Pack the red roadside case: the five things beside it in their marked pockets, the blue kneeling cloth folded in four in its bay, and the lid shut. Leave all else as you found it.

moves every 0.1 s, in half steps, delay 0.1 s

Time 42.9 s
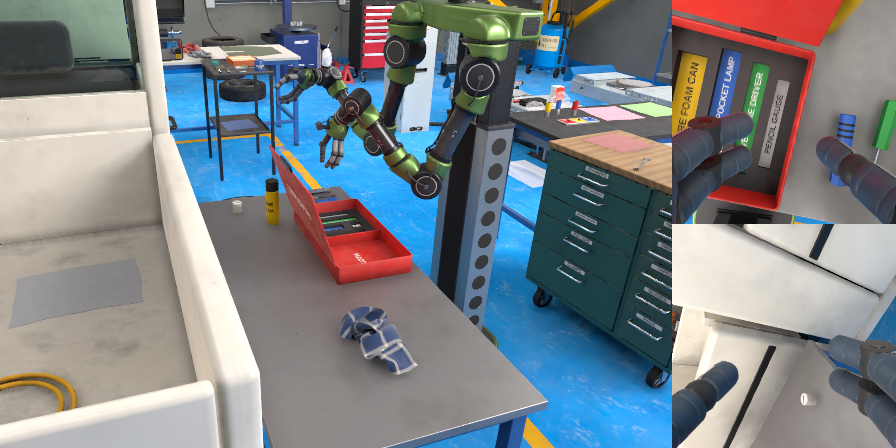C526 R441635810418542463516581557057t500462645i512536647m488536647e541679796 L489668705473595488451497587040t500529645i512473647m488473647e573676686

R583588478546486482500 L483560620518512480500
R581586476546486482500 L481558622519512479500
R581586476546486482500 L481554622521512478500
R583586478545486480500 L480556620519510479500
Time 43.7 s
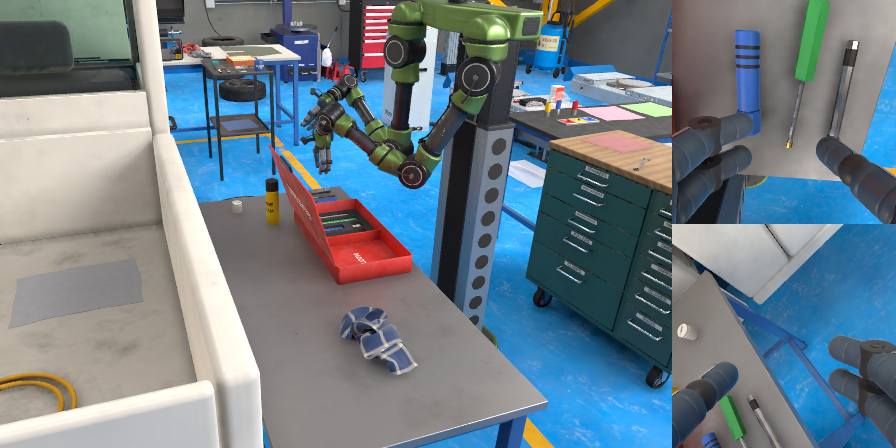C526 R466665804433572481517539591057t500462645i512536647m488536647e557682782 L483688744496600506460493592040t500529645i512473647m488473647e565672696

R523518494 L501586600494502495500
L506578587489500498500
L509566567490500500500
L506540540492500503500
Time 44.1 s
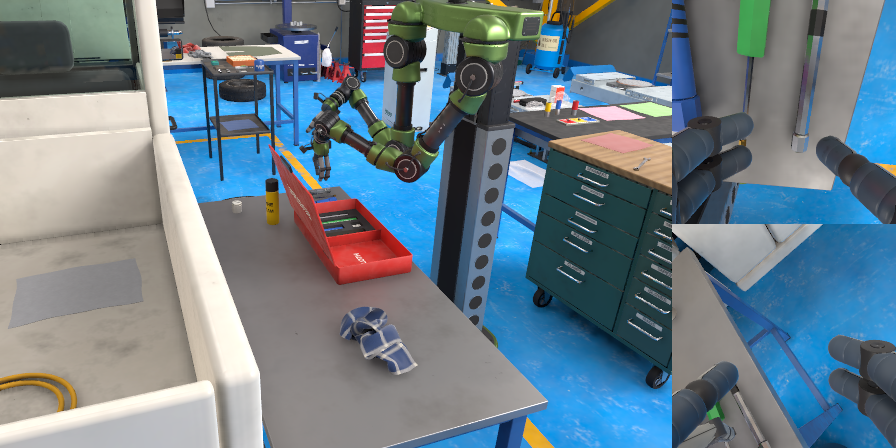C526 R471670803437576486515530594057t500462645i512536647m488536647e561682779 L482703762501600502461499592040t500529645i512473647m488473647e562669703

L506520518
L503506505
hold
hold
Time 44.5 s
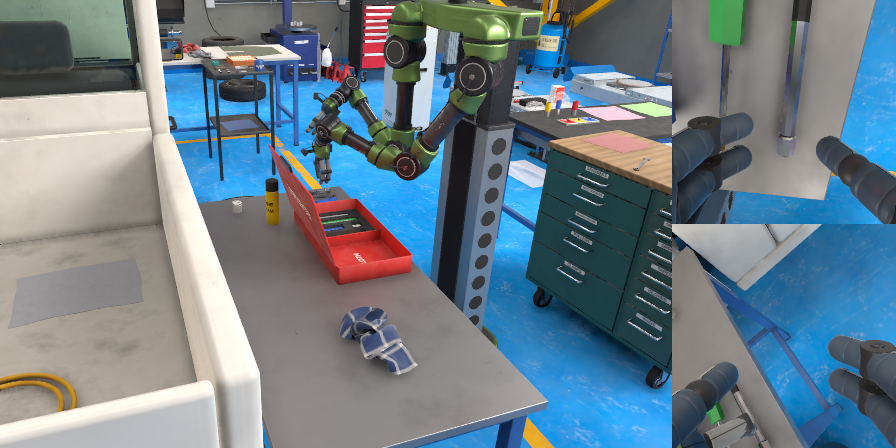C526 R471670803437576486515530594057t500462645i512536647m488536647e561682779 L483707766500600500461500592040t500529645i512473647m488473647e562668706

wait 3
R503498500
hold
hold
L501522502t500498500i500502500m500502500
L502544503t500494499i500505499m500505499
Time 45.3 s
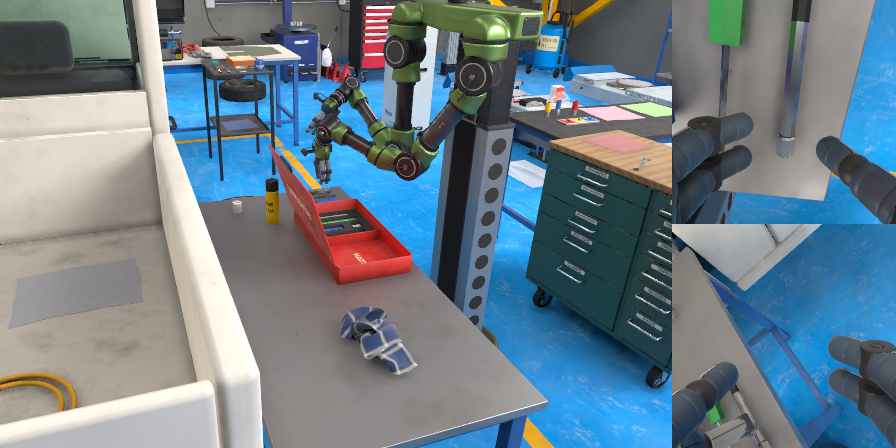C526 R471670803437576485515530594057t500462645i512536647m488536647e560682779 L483707766500600500461500592040t500529645i512473647m488473647e562668706

L502562503t500498499i500502499m500502499
L502562503t500499500i500501500m500501500
L503554500
L503544500t500501501i500499501m500499501
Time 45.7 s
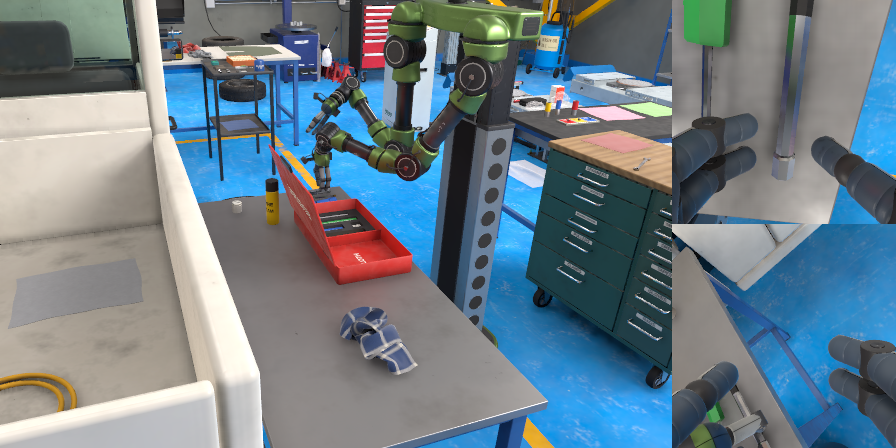C526 R471670803437576485515530594057t500462645i512536647m488536647e560682779 L483716766500600499461501592034t500526645i512475646m488475646e563669706

L502528499
L502514499
L502506499500502500500
hold
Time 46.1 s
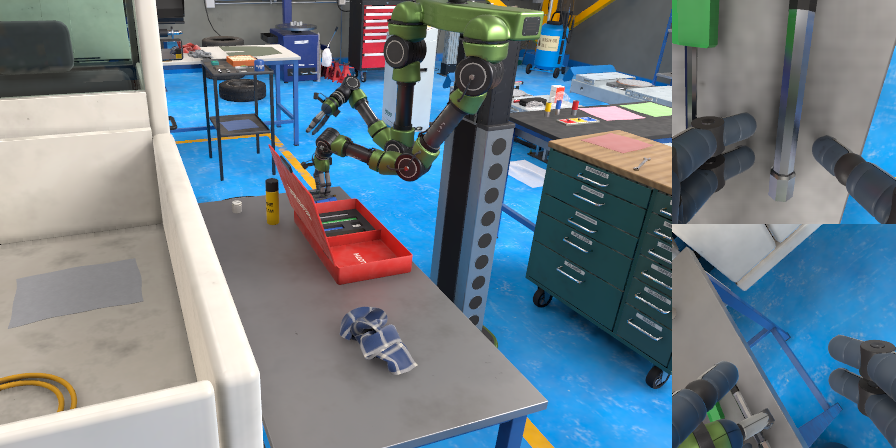C526 R471670803437576485515530594057t500462645i512536647m488536647e560682779 L483720767500600500461500592035t500527646i512474647m488474647e563669706

hold
hold
L503504498t500495500i500506500m500505500
L503502498
L503500498m500506500
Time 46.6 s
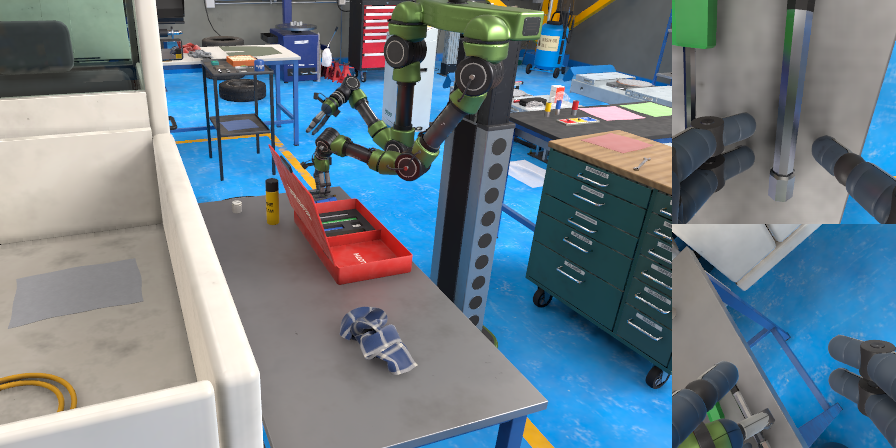C526 R471670803437576485515530594057t500462645i512536647m488536647e560682779 L483720767500600500462500592035t500526646i512474647m488475647e563669706

L503498498t500495500i500506500m500505500
Lt500495500i500505500m500505500
Lt500495500i500505500m500505500
L503500498t500495500i500506500m500505500
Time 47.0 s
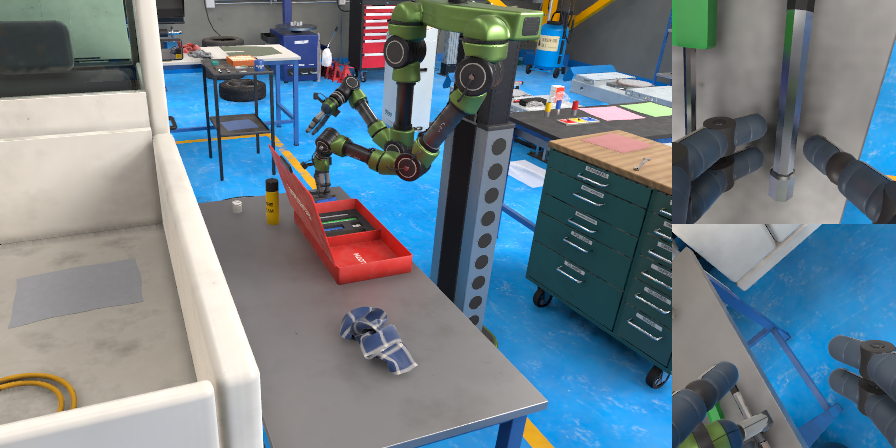C526 R471670803437576485515530594057t500462645i512536647m488536647e560682779 L483720767500600500462500593022t500520645i512482647m488481647e563669706

Lt500495500i500505500m500505500
Lt500495500i500506500m500505500
Lt500495500i500506500m500506500
Lt500500499i500501500m500506500
